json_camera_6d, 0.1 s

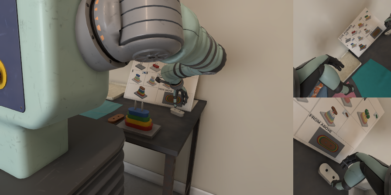R 163 32 956, -4 94 34, 73 -21 65, 43, tips 12 11 104, 17 67 105, 3 67 105. L -316 -244 871, -3 94 34, -44 29 -85, 52, tips 13 -7 104, 18 -72 106, 4 -72 105. Base. Camera 407, 3 -94 -34
{"right": {"position": [0.163, 0.032, 0.956], "rotation": [-0.684, -0.269, 0.679, 0.729, -0.207, 0.652], "gripper": 0.043, "thumb": [0.012, 0.011, 0.104], "index": [0.017, 0.067, 0.105], "middle": [0.003, 0.067, 0.105]}, "left": {"position": [-0.316, -0.244, 0.871], "rotation": [0.900, 0.175, -0.400, -0.435, 0.292, -0.852], "gripper": 0.052, "thumb": [0.013, -0.007, 0.104], "index": [0.018, -0.072, 0.106], "middle": [0.004, -0.072, 0.105]}, "base": [0.000, 0.000, 0.000]}

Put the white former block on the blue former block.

{"right": {"position": [0.162, 0.033, 0.957], "rotation": [-0.684, -0.269, 0.678, 0.729, -0.207, 0.653], "gripper": 0.043, "thumb": [0.012, 0.011, 0.104], "index": [0.017, 0.068, 0.105], "middle": [0.004, 0.067, 0.105]}, "left": {"position": [-0.316, -0.244, 0.872], "rotation": [0.900, 0.175, -0.400, -0.435, 0.291, -0.852], "gripper": 0.052, "thumb": [0.013, -0.007, 0.105], "index": [0.018, -0.072, 0.106], "middle": [0.004, -0.072, 0.105]}, "base": [0.000, 0.000, 0.000]}
